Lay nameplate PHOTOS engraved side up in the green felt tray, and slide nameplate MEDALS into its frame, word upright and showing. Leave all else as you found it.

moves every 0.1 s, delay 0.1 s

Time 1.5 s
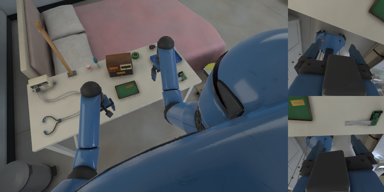C560 R525677381500600500583500556094e533643306 L447683322500600500583500555094e448644245

hold
R500503500 L500503500
R500510500e500509500 L500510500e500509500
R500517500e500518500 L500517499e500518500
R500520500e500522500 L500520499e500522500
R500518500e500521501 L500518501e500521501
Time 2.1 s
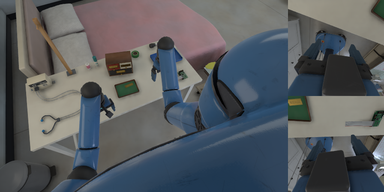C560 R525678381500600500583500556094e533642306 L447683322500600500583500555094e448643245

R500512500e500515501 L500513501e500515501
R500504500
hold
R500500499
L500500499
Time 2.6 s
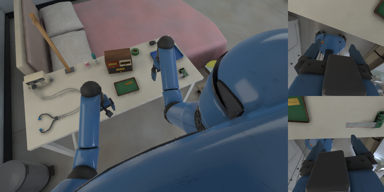C560 R525677381500600500583500556094e533643306 L447683322500600500583500555094e448644245

hold
hold
hold
R493500500503501501470
R486501501506503501500
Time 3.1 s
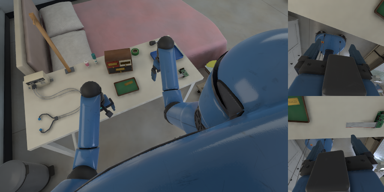C560 R523677381500600502583499555094e533644305 L447683322500600500583500555094e448644245

R477502502509504502500
R469503503513506503500
R460504504517507505500
R452505506520508507500
R448506507521509508500
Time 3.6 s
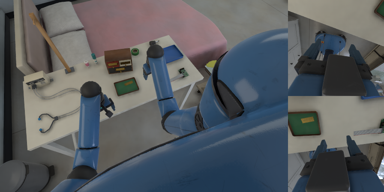C560 R507679383495597525589493546064e530647297 L447683322500600500583500555094e448644245

R447506508522509509500
R447507510522509509500
R447509511521508510500
R450509512520507510500
R455510513518506510500
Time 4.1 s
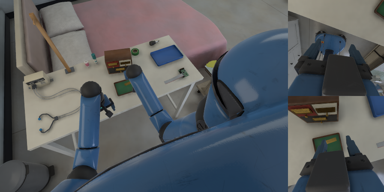C560 R476683389488576564597494525064e527649285 L447683322500600500583500555094e448644245

R463510513515504508500
R472509512511502506500
R482508511507501504500
R491507509503501502500
R497504505
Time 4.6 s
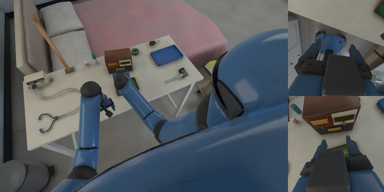C560 R463688395484562577598500520064e522648288 L447683322500600500583500555094e448644245

hold
hold
hold
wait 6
R499502503
R498504506
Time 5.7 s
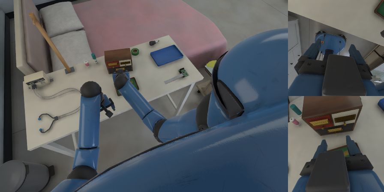C560 R462689396484562577598500520064e521648289 L447683322500600500583500555094e448644245

R498507510501501500500
R497510513
R496512517500501500500
R495514519500501500500
R496512517
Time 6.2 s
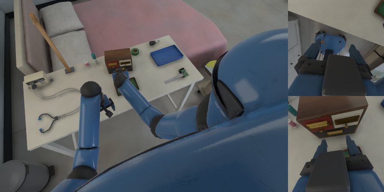C560 R461694403486561578598500518064e516645296 L447683322500600500583500555094e448644245

R497509513
R498506509500501500500
R498503507
R499502504
R500501503
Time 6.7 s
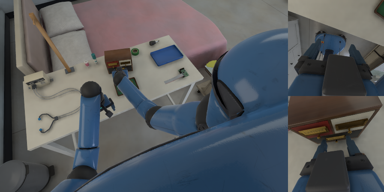C560 R459698409486561578598500517064e513642301 L447683322500600500583500555094e448644245

hold
hold
R500500500500500500497
hold
hold
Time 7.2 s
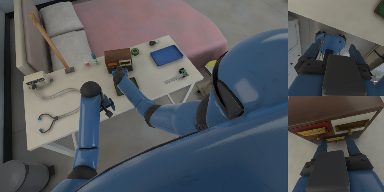C560 R459699410486561578598500517064e513642302 L447683322500600500583500555094e448644245

R500499500500500500497
hold
R500500500500500500497
hold
R500500500500500500497
R500500500500500500497
R500500500500500500497
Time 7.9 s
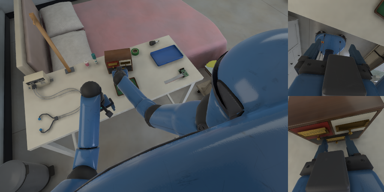C560 R459698410486561578598500518059e513642302 L447683322500600500583500555094e448644245

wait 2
R500498500501500500497
R500496500
R500495500502500501500
R500495500503500501500
R501495500506500501500
R500495499507500501500
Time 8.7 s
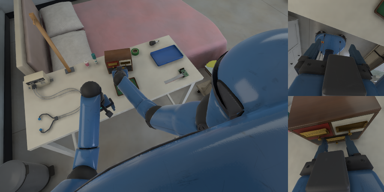C560 R459697410486558580598500518060e514643300 L447683322500600500583500555094e448644245

R500496499507500501500
R500496499506500501500
R500497498
R500497497
R501497494499500500500
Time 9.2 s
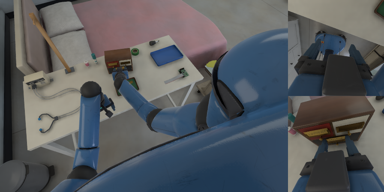C560 R459695409485550585598500518059e515644298 L447683322500600500583500555094e448644245

R502497491497500500500
R502496487495501502500
R502494484494502505500
R502495482490503510500
R501496481486505514500
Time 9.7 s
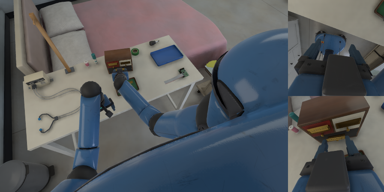C560 R460693402484556581599507515059e519646292 L447683322500600500583500555094e448644245

R500497481482507517500
R500498482478508519500
R500499483476510519500
R499499484476511519500
R499499486475512518500
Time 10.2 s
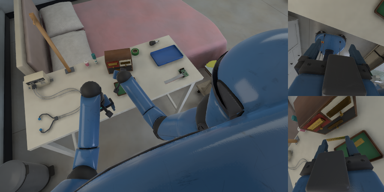C560 R460691392472576559591541491059e522647292 L447683322500600500583500555094e448644245

R499500487474513517500
R499500488473513515500
R500500489473513514500
R501501490473514513500
R501502490472514511500
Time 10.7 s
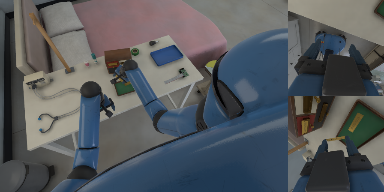C560 R460691385458587527569550447059e521644300 L447683322500600500583500555094e448644245

R500503491471514510500
R500504491471513508500
R501507491472512507500
R501509492475512505500
R501511494478510503500
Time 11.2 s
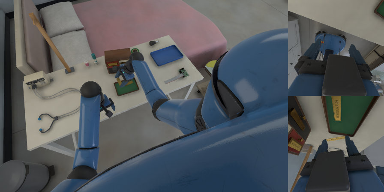C560 R460694380446584492544520412059e521639311 L447683322500600500583500555094e448644245

R501512495483507503500
R500513497489504502500
R500511498495502500500
R500506499498501500500
hold
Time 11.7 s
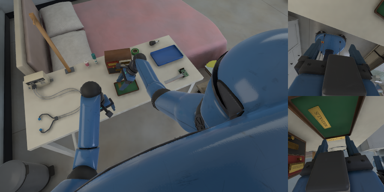C560 R460701378442579479534500406059e520635318 L447683322500600500583500555094e448644245

hold
hold
hold
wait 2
R500503499501500498500
R499507499502500497500
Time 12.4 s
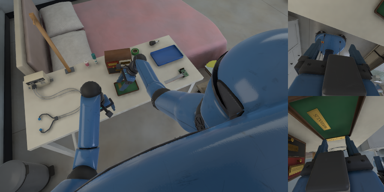C560 R460702378443579479534500406059e520635317 L447683322500600500583500555094e448644245

R498508499
R499507499500500499500
R500505500500500499500
R500504500500500499506
hold
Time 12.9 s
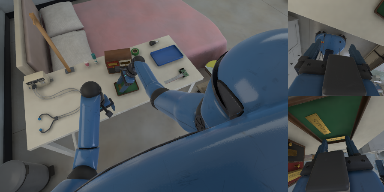C560 R459705378445581480534500406059e519634318 L447683322500600500583500555094e448644245

hold
hold
hold
hold
R501496500502498500500
R501493500503496500500
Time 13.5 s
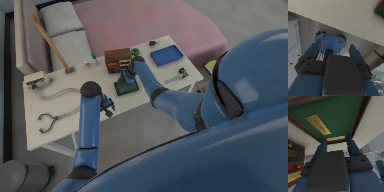C560 R460705378445581480535501406065e519635318 L447683322500600500583500555094e448644245

R502493501505493499500
R503494502508490498500
R503495503511486497500
R504496503513482496500
R506497504515478496500
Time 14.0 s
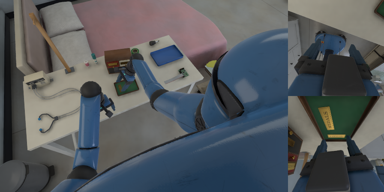C560 R461702379453587483556514418065e518635317 L447683322500600500583500555094e448644245

R507499505516475495500
R507501505515474494500
R507501506514473494500
R508501507514473493500
R509501507513473493500
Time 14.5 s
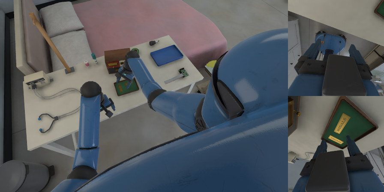C560 R465702382470595490589524461065e516635317 L447683322500600500583500555094e448644245

R509501507511472492500
R508502507510472492500
R508502508509472492500
R509502508508472491500
R507501507506475492500
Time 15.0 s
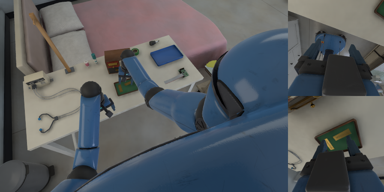C560 R470703387489599497598512516065e512632318 L447683322500600500583500555094e448644245

R506502506505479493500
R505502505504484494500
R504501504502489496500
R502501503501492497500
R502502502501495498500
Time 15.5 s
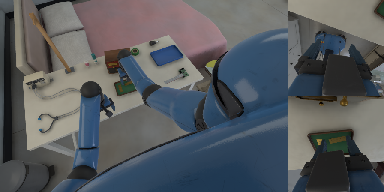C560 R472704389499600501590501544065e510630320 L447683322500600500583500555094e448644245

hold
hold
R500499499500500500500
hold
hold
R500500500
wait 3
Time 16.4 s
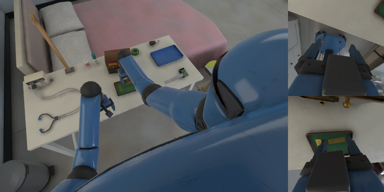C560 R473705389500600501589500546065e510630320 L447683322500600500583500555094e448644245

R500503500
R500506501
R500506501
R500505501
R500503501
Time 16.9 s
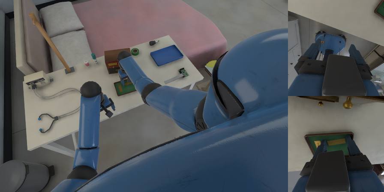C560 R473707390500600501589500546065e510630321 L447683322500600500583500555094e448644245

R501503500
R501503500
R500505499
R500507499
R501509499500500500493
